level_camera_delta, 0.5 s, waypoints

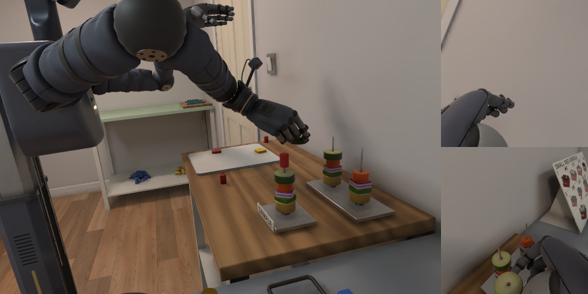R 175 183 676, 55 76 35, 56 -3 -83, 22, tips 15 20 124, 15 69 125, 7 45 63, -10 41 57, -22 42 51. L 19 -152 985, 86 31 -41, -50 36 -79, 96, tips 15 12 123, 21 -106 124, 4 -106 125, -13 -107 122, -28 -104 102. Camera 324, -2 28 96, 100 9 0

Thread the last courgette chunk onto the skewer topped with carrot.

R571474406500515500485t501513498i501488497m500500500r500500500l501499500 L500500500
